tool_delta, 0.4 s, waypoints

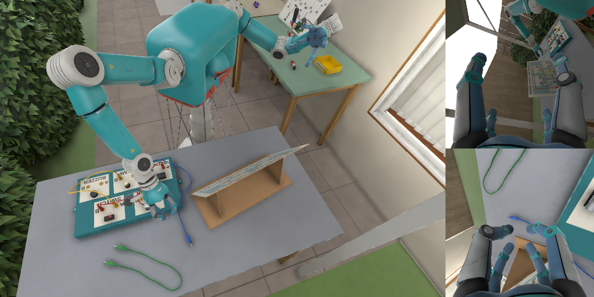R -175 759 284, 32 86 -39, 33 28 90, 33, tips 0 -23 123, 23 0 123, 0 23 123, -23 0 123. L 340 450 842, -67 7 -73, -65 42 63, 126, tips 0 73 123, 73 0 123, 0 -73 123, -73 0 123. Base. Camera 880, 2 80 60, 100 -3 0

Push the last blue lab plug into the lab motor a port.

R476511566519485487501t500500500i499500500m500500500r500500500 L500500500500500500500
